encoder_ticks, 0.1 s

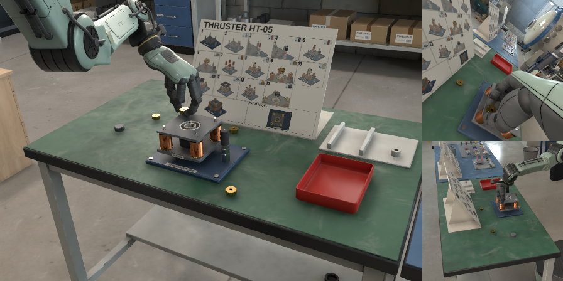R joints -36 26 65 -35 -104 109, 581 209 111, 1 1 -100, 21 -98 0, 15, tips 21 40 148, 30 73 149, 8 75 150, -14 51 67. Torso joints 824. Base. Camera -84 -589 565, 61 64 -47, 71 -71 -5
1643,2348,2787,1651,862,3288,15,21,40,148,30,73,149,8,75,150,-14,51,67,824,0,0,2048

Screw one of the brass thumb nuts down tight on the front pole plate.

1661,2431,2645,1720,799,3493,0,19,55,143,29,65,147,8,65,146,-14,51,67,824,0,0,2048
